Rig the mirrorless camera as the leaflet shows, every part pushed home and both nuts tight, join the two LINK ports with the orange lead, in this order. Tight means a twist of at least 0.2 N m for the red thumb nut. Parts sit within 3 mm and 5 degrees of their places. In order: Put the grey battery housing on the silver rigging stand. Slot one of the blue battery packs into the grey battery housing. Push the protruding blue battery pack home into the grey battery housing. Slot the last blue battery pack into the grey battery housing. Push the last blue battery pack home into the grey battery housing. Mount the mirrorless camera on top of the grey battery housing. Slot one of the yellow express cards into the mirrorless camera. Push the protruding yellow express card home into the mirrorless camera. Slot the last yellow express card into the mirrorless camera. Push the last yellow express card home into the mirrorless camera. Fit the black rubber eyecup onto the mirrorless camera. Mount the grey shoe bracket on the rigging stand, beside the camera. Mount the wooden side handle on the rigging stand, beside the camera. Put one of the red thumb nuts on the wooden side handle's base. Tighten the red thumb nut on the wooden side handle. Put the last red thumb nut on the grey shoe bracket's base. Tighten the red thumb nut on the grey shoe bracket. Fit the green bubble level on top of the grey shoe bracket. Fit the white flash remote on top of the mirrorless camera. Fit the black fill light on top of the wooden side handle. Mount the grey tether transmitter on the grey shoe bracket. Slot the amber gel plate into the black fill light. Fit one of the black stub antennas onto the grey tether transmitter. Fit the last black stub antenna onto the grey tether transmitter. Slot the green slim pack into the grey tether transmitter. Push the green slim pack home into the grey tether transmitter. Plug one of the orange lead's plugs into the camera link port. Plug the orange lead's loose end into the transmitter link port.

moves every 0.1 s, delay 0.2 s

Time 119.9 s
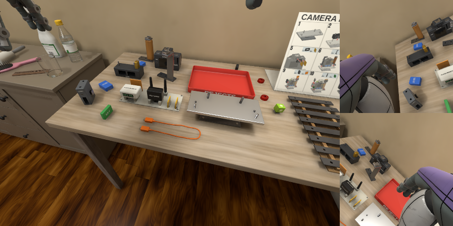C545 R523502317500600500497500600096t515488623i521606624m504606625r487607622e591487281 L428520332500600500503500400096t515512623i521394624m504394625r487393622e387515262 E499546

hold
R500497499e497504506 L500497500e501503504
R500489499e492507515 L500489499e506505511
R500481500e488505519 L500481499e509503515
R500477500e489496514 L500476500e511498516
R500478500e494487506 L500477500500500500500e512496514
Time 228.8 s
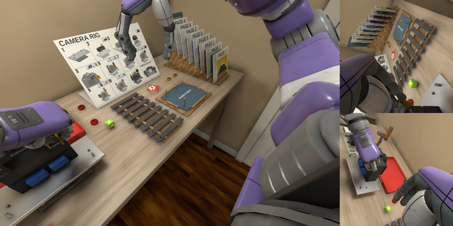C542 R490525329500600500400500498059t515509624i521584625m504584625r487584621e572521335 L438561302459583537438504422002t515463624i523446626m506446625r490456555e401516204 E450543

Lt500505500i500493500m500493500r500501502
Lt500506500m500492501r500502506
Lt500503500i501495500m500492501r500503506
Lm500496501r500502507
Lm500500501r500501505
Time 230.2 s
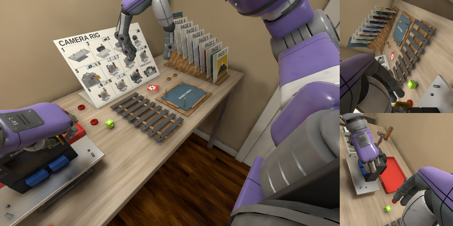C542 R490525329500600500400500498059t515509624i521584625m504584625r487584621e572521335 L440561300459583537438504422014t515468624i523439626m506439625r490460566e401516203 E450543

L510501491
L504503492
L497505494
L494507494
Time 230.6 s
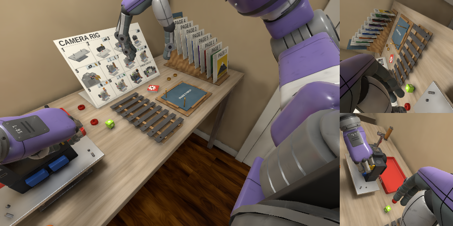C542 R490525329500600500400500498059t515509624i521584625m504584625r487584621e572521335 L444562297459583537438504422014t515468624i523439626m506439625r490460566e401516203 E450543

L493507495
L493504498
L494500503
L494499505e501494501
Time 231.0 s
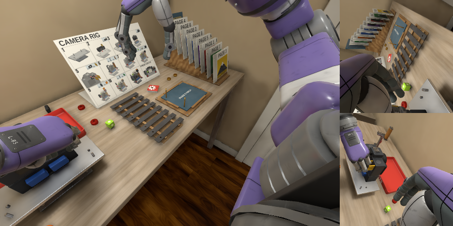C542 R490525329500600500400500498059t515509624i521584625m504584625r487584621e572521335 L441564294459583537437504422014t515468624i523439626m506439625r490460566e400518199 E450543

L495499505e500495500
L494499505
L493499505
L492499506m500499501
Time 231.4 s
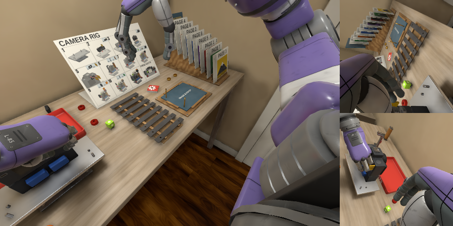C542 R490525329500600500400500498059t515509624i521584625m504584625r487584621e572522335 L439564296459583537437504422014t515468624i523439626m507439625r490460566e400517200 E450543

L491500506
L491500507m499498501
L492500506
Lm499497501
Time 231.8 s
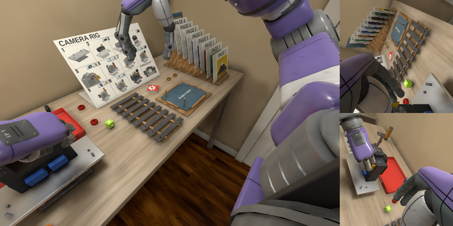C542 R490525329500600500400500498059t515509624i521584625m504584625r487584621e572521335 L437563298459583537437504422014t515468624i523439626m507440625r490460566e400517200 E450543

L494501503
L494501503
Lm499496503
L496500502
L502497497
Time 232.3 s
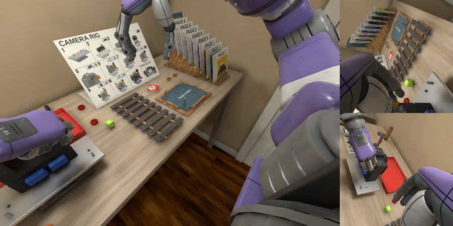C542 R490525329500600500400500498059t515509624i521584625m504584625r487584621e572522336 L437563298459583537437504423014t515468624i523439626m506440624r490460566e400517200 E450543

L508494491500500500500m499495503
L508488481499497498500
L502482471498493495500m501500500
L490479464498490492500m501503499
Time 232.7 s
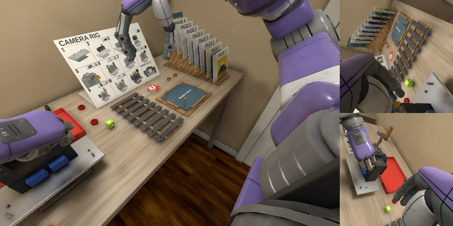C542 R490525329500600500400500498059t515509624i521584625m504584625r487584621e572521335 L439562295459583537437504422016t515468624i523439626m505436627r490460566e400515197 E450543

L481479460497487491500m501503498e502490453
L476479458496486490500e506489449
L476478459496485490500
L476478459496485490500
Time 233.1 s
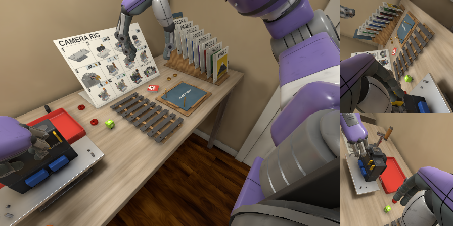C542 R490525329500600500400500498059t515509624i521584625m504584625r487584621e572521335 L435553280463589528451508413015t515468624i523439626m506438626r490460566e401512180 E450543

L475478458496485490500
L475479458496486490500
L474478458496485490500
L475479459496485490500
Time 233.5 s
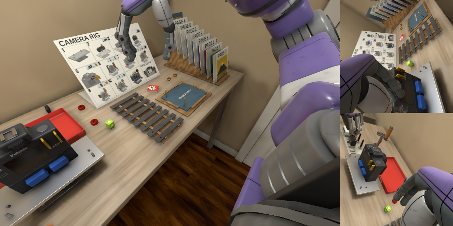C542 R490525329500600500400500498059t515509624i521584625m504584625r487584621e572522335 L425545262472594517471509405014t515468624i523439626m507438625r490460566e407513159 E450543

L475478458496485490500
L475479459496486490500
L475479459496486490500
L474479458496485490500
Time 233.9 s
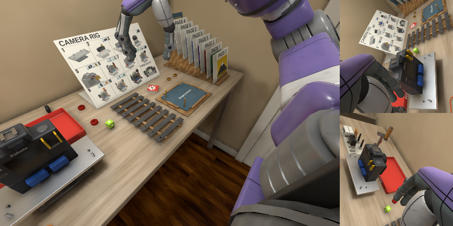C542 R490525329500600500400500498059t515509624i521584625m504584625r487584621e572522335 L416536244484598508493507401014t515468624i523439626m507438625r490460566e413516146 E450543

L475480460496486491500
L480483468497489493500
L486488477497492495500
L492494488498495497500
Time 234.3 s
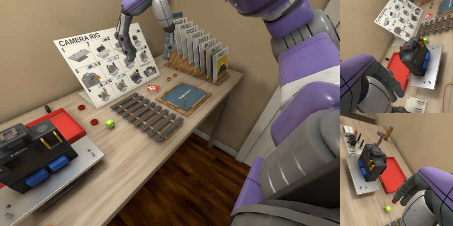C542 R490525329500600500400500498059t515509624i521584625m504584625r487584621e572522335 L406527227496600502514503401014t515468624i523439626m507438625r490460566e418518139 E450543

hold
hold
hold
B504500500
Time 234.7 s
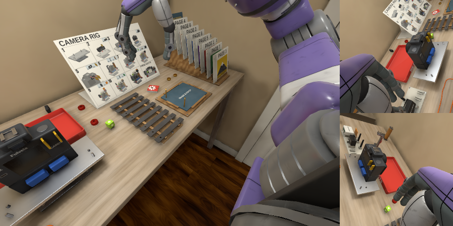C542 R490525329500600500400500498059t515509624i521584625m504584625r487584621e572522335 L404525223500600500519500402014t515468624i523439626m507438625r490460566e419518139 E450543

B515501499
B531501499
B546502498
B555502498
B558502498
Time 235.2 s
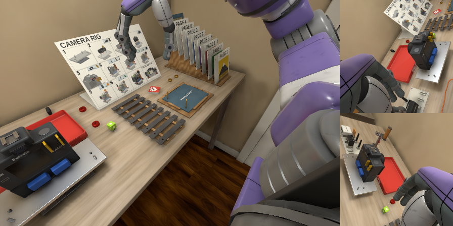C542 R489525329500600500400500497059t515509624i521584625m504584625r487584621e569522338 L404525223500600500519501402014t515468624i523439626m507438625r490460566e416519141 E450543

B553502498
B544502498
B530501499
B514500500
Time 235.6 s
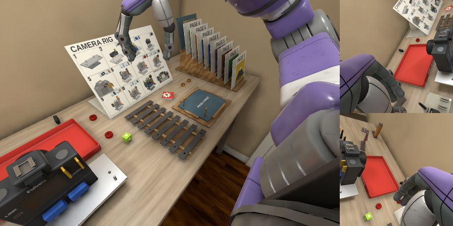C542 R490525329500600500400500498059t515509624i521584625m504584625r487584621e571521336 L404525223500600500519500402014t515468624i523439626m507438625r490460566e417518140 E450543

hold
hold
hold
hold
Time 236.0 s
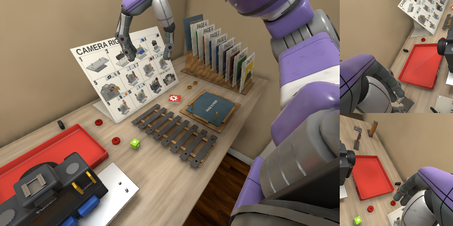C542 R490525329500600500400500498059t515509624i521584625m504584625r487584621e572522335 L404525223500600500519500402014t515468624i523439626m507438625r490460566e419518139 E450543

hold
hold
hold
Ri500501500m500499500
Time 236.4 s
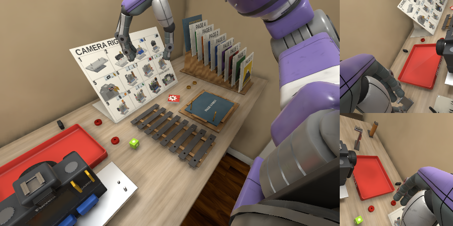C542 R490525329500600500400500498059t515509624i521584625m504584625r487584621e572521335 L404525223500600500519500402014t515468624i523439626m507438625r490460566e419518139 E450543

Rt500496501i499506501m500491498r500495499
Rt500488501i497514501m501473483r501478491
Rt500482500i495518499m502465464r502459468
Rt500483498i496515497m502472454r502463454
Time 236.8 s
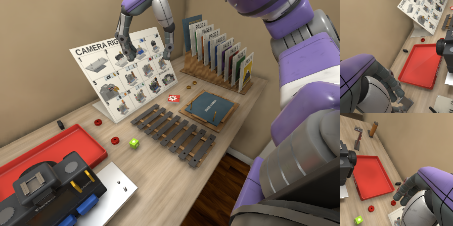C542 R490525329500600500400500498061t515507624i520588626m504578624r487580621e572522335 L404525223500600500519500402014t515468624i523439626m507438625r490460566e419518139 E450543

Rr502481456
hold
Ri499503499m500499495r501500491
Rr500500498
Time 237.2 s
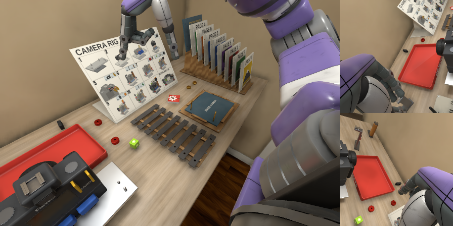C542 R490525329500600500400500498070t515489623i516602625m506544577r490540571e572522335 L404525223500600500519500402014t515468624i523439626m507438625r490460566e419518139 E450543

Rm500500499r500500499
R499500500t500506502i500498501
R492505501500502500500t500512502i500492502
R482512503500505500500t500516501i500489501
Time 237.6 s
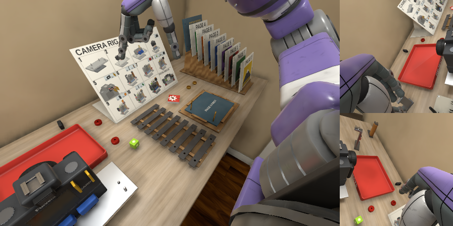C542 R490525329500600500400500498072t515488623i515605624m506544574r490540566e572522335 L404525223500600500519500402014t515468624i523439626m507438625r490460566e419518139 E450543

R469520506500508500500i500488501
R459525507500510500500t500508499i500489499
R455529508500512500500t500510500i500489500
R454529508500512501500t500508500i500489500
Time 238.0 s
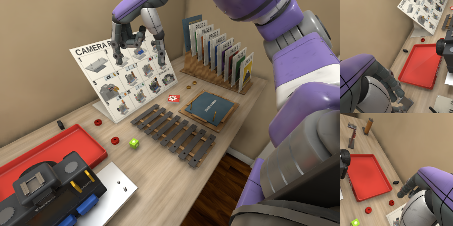C542 R480531331501600500400501506049t515504624i515592626m506544574r490540566e564523339 L404525223500600500519500402014t515468624i523439626m507438625r490460566e419518139 E450543

R453529508501512501500t500506500i500494500
R453529508501512501500
R454530508500512500500t501517498i502484498m500500498r500500498e462508506
R454529508500512500500t500501500i500499500m500500501r500501500e462507504
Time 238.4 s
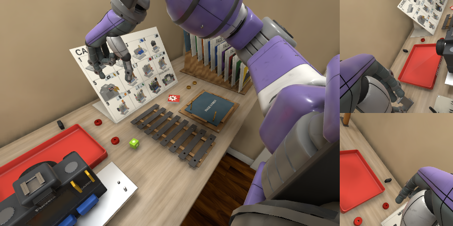C542 R461543334501600500402501522034t515513624i515580625m506544574r490540566e549527342 L404525223500600500519500402014t515468624i523439626m507438625r490460566e419518139 E450543

R454529508501512501500m500500501r500500501
R454529507501512501500m500500501r500500501
R454529508501512501500
R453529508501513501500
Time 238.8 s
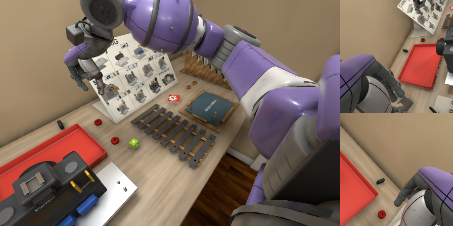C542 R443555336501600500408501538030t515516624i515578625m506544575r490540566e533530343 L404525223500600500519500402014t515468624i523439626m507438625r490460566e419518139 E450543

R454529508501513501500
R454530508500512501500
R454529508500512501500e456509485
R454529508501512500500e455508481
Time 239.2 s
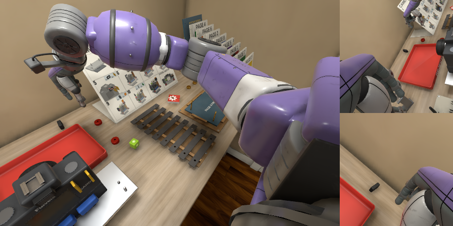C542 R423567339500600500416500554032t515514624i515579625m506544574r490540566e515535339 L404525223500600500519500402014t515468624i523439626m507438625r490460566e419518139 E450543

R455528508501512500500e455506478
R456529508501512501500
R460530508501511501500
R469530506501508501500
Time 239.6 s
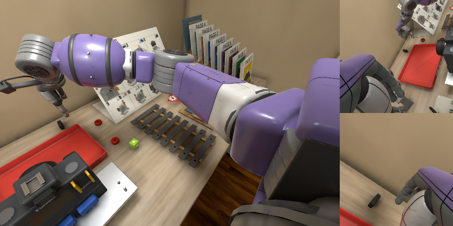C542 R405579342501600499426501567032t515514624i515579625m506544574r490540566e495539330 L404525223500600500519500402014t515468624i523439626m507438625r490460566e419518139 E450543

R482526504501505501500
R493520502
R499510501
R500505500500500500500
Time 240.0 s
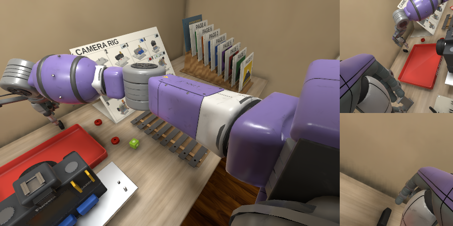C542 R394590344500600500433500574032t515514624i515579625m506544574r490540566e486542322 L404525223500600500519500402014t515468624i523439626m507438625r490460566e419518139 E450543

hold
hold
R498503502500499500500
R497507504
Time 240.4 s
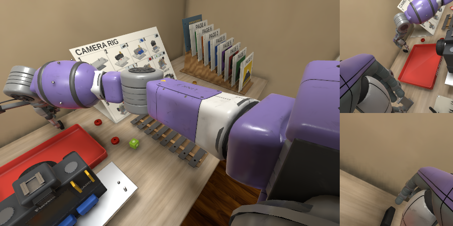C542 R393592344500600500433500574032t515514624i515579625m506544574r490540566e486543321 L404525223500600500519500402014t515468624i523439626m507438625r490460566e419518139 E450543

R496511504500499500500
R495513504500499500500
R497514503
R499513501
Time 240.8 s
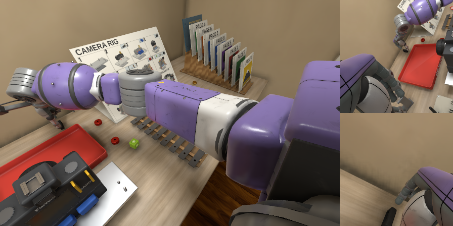C542 R392595345500600500432500573032t515514624i515579625m506544574r490540566e484544319 L404525223500600500519500402014t515468624i523439626m507438625r490460566e419518139 E450543

R500510500
R500507500
hold
hold
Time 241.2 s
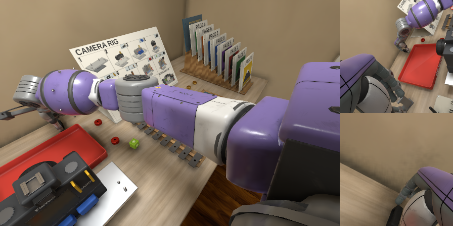C542 R392600346500600500432500573032t515514624i515579625m506544574r490540566e483546318 L404525223500600500519500402014t515468624i523439626m507438625r490460566e419518139 E450543

hold
Rt500506500i500495500
hold
Ri500495500
Rt500504500i500495500
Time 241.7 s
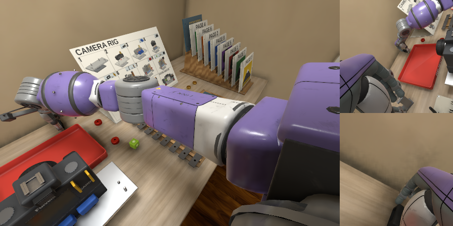C542 R392601346500600500432500573029t515517624i515577625m506544574r490540566e483546318 L404525223500600500519500402014t515468624i523439626m507438625r490460566e419518139 E450543

Rt500504500i500495500
Ri500495500
Rt500501500i500499500
Rt500507499i501493499m500500499r500500499
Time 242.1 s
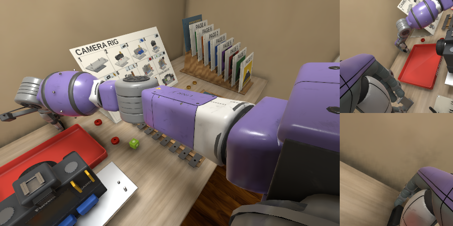C542 R392601346500600500432500573022t515521625i515572626m506544574r490540566e483546318 L404525223500600500519500402014t515468624i523439626m507438625r490460566e419518139 E450543

Rt501514497i502486497m500500497r500500497
Rt501518495i502482495
Rm500500497r500500497
Rt501519496i502481495m500500497r500500497
Rm500500497
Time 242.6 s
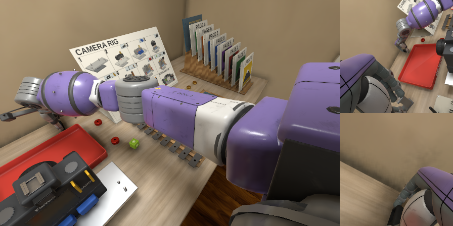C542 R392601346500600500432500573018t515523624i516569625m506544571r490540563e483546318 L404525223500600500519500402014t515468624i523439626m507438625r490460566e419518139 E450543

Ri502482495m500500497r500500497
Rt502518495m500500497r500500497
R500496500
R500490499m500500497r500501498
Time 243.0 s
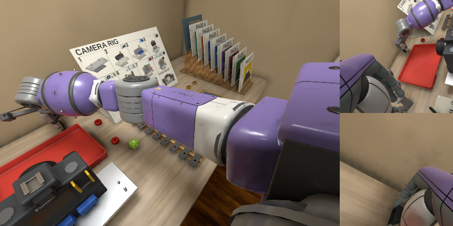C542 R392601346500600500432500573018t515524624i515569625m506544567r490540559e483546318 L404525223500600500519500402014t515468624i523439626m507438625r490460566e419518139 E450543

R503481497
R507472495e510487513
R512465490m500501498r500501499e515485517
R519462484e520485520
